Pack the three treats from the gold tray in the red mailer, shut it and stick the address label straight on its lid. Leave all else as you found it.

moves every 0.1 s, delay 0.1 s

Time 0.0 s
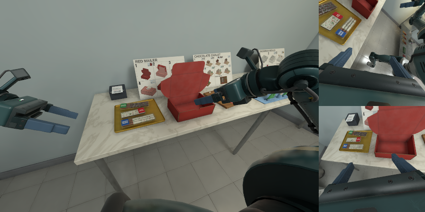C536 R543551336456564563581498559110e619565278 L432557308577560520547468418110e373568237

hold
B503498498
B509492492
B518484484
B526477477
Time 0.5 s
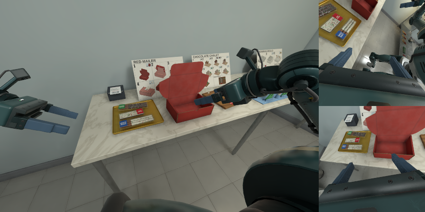C536 R543551336456564563581497559110e619565278 L432557309577560521547468418110e373568236

B532472471
B535468468
B537467466
B536467467
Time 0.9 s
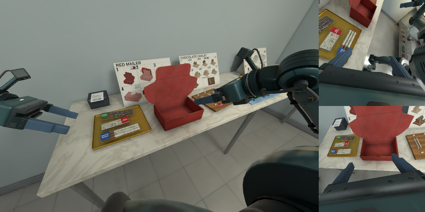C536 R543551336456564563581498559110e617565278 L432557309577560520547468418110e372568233

B533471470
B528475474
B521481480
B512489489
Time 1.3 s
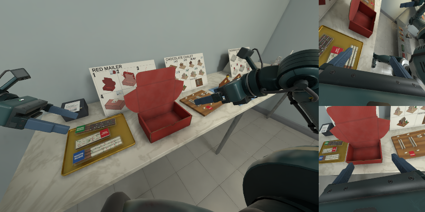C536 R542551336456564563581498559110e618565278 L432557308577560520547467418110e372568235

hold
hold
hold
hold
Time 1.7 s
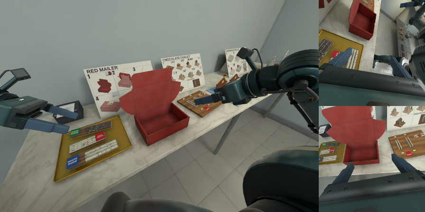C536 R543551336456564563581498559110e619565279 L432557309577560520547468418110e373568238

hold
hold
L496505505501501501460
L491512512502501503460
L483522521504502505460
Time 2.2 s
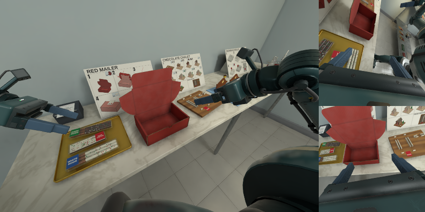C536 R542551336456564563581498559110e619565279 L432558309577560520546468417108e373568238

L477530529505503506464
L473535535506503508500
L471537538507503509500
L470538539507503509500
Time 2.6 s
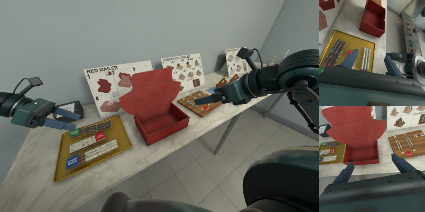C536 R543551336456564563581498559110e619565278 L422570321572566522546478414072e376569243

L470539538507503509500
L471537537507503509500
L474533533506503508500
L481524525505502506500
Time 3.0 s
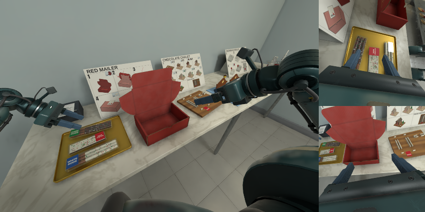C536 R543551336456564563581498559110e619565278 L410586338565572525543493410063e381570252

L487515516503501504500
L493507508502500503500
hold
hold
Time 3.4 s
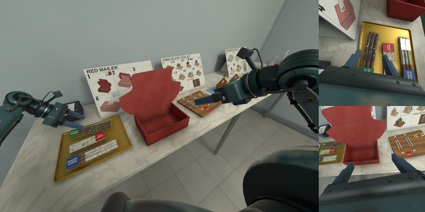C536 R543551336456564563581498559110e619565278 L403594345561575527540500408063e384568258

hold
L502504501
L505510503
L508518505
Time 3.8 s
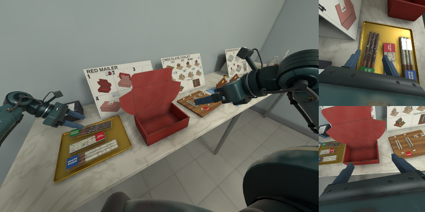C536 R543551336456564563581498559110e619565278 L404595345560575527541501409063e384568257

L509523506
L510522505
L509518504
L507515503
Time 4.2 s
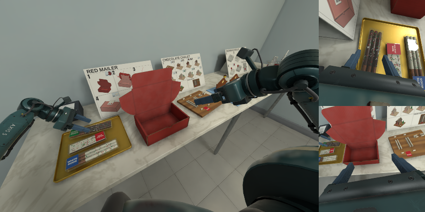C536 R543551336456564563581498559110e619565278 L408603348560575527541500409063e387572259

L506512503
L504508502500501500500
L504508501
hold
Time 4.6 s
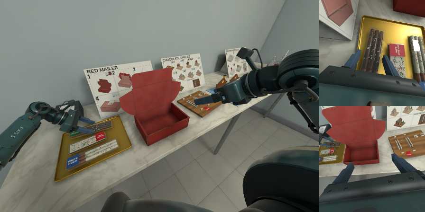C536 R542551336456564563581498559110e619565279 L409607349560575528541501409063e388574260

L503507500498500499483
L503507500
hold
hold
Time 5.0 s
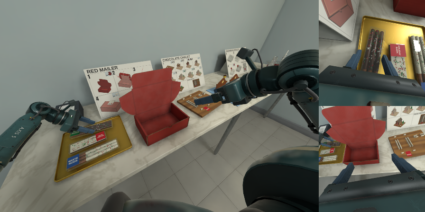C536 R542551336456564563581498559110e619565279 L410607350560574529541502409055e388574260

hold
hold
L501507498498501500492
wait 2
L501501498
L501493498
L502480496
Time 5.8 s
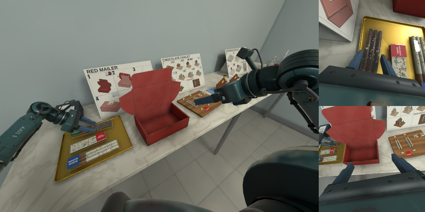C536 R542551336456564563581498559110e619565279 L410607349561574528540501408051e389574260

L506467493500499501500
L515465482500498500500
L525468470500497500500
L533472463500496500500e485508471
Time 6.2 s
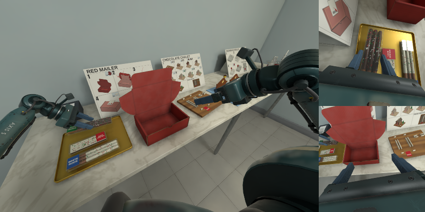C536 R543551336456564563581498559110e619565278 L414596345560575528542500409051e385572256

L539474462500496499500
L545478470499497499500
L549482482499498499500
L555486498500498499500
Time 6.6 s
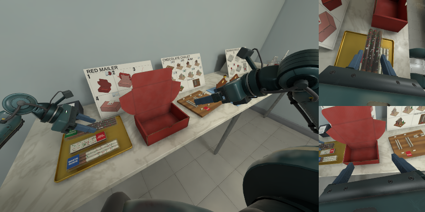C536 R543551336456564563581498559110e619565279 L430585330558575531547500412051e380574246

L558491509
L561493515500499500500
L561493518
L561494519500499500500
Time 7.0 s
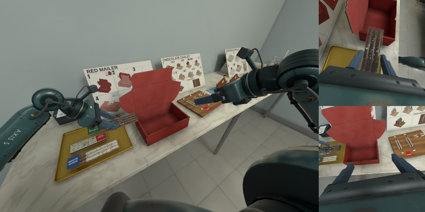C536 R543551336456564563581498559110e619564279 L455580332558575532549500413051e388574258

L561496521e540498536
L559499524501499499500e544498533
L557503527
L551508531
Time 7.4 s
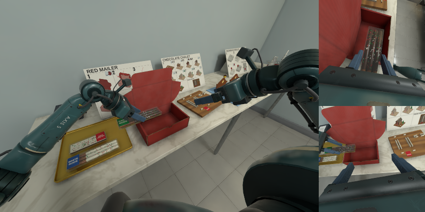C536 R543551336456564563581498558110e619564279 L482579341557575533550500413051e405573274

L545512533500499500500
L534510527
L521507517
L509504508
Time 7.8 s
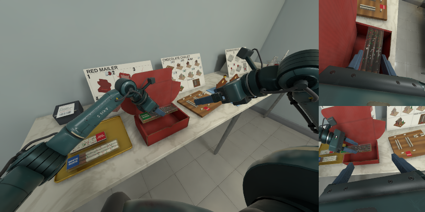C536 R542551336456564563581498559110e619565278 L502583354557575533550500414051e423569283

hold
L499500501
hold
L499501500
L499506500
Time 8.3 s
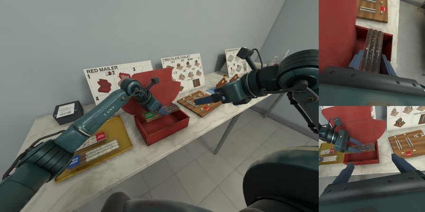C536 R543551336456564563581498559110e619565278 L504584356557575533551500414051e426569284

L499512501
L499523502
L500532503
L500536503
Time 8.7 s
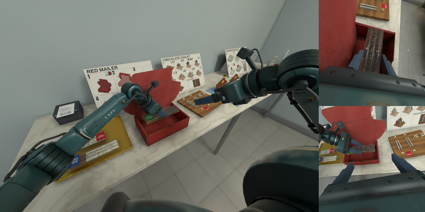C536 R543551336456564563581498559110e619565278 L504589357557575533551500414051e426571283

L499534502
L499526501
L499518501
L500511500
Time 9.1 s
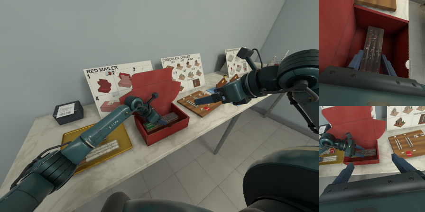C536 R543551336456564563581498559110e619565278 L504603358557575533551500414051e426577281

L501506500500500500517
L500503500
hold
hold
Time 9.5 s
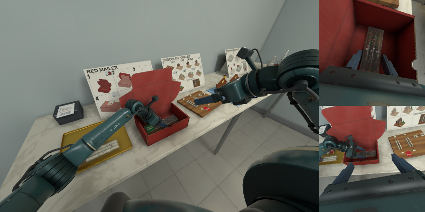C536 R543551336456564563581498559110e619565278 L504607358557575534551500414062e427578280

hold
hold
L500494499
L501486499
L501473498e500493504
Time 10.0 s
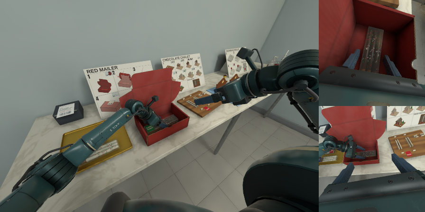C536 R543551336456564563581498559110e619565278 L504606357557575533551500414068e427578280

L501463497
L498460493
L491465489500500500497
L480475481500500501500
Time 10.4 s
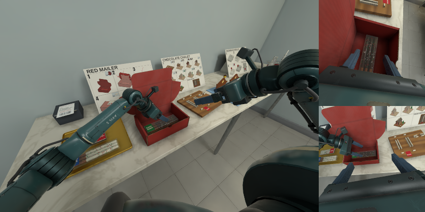C536 R542551336456564563581498559110e619565279 L504592356557575534551500414068e425573282

L470484474499500501500
L461493468499500501500
L454499465499500501500
L451504467499500501500
